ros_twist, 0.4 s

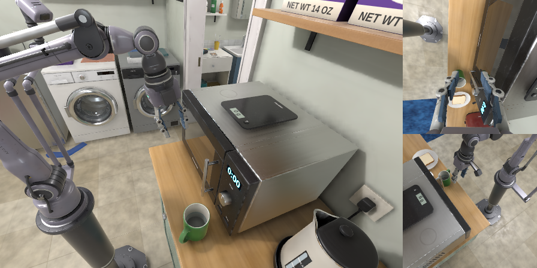R 380 -52 1199, 23 -5 -97, 97 13 22, 50. Camera 265 -473 1531, 34 70 -63, 92 -38 7

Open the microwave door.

twist: {linear: {x: 0.000, y: -0.064, z: -0.025}, angular: {x: 0.25, y: -0.29, z: -1.20}}
gripper: {position: 0.050}
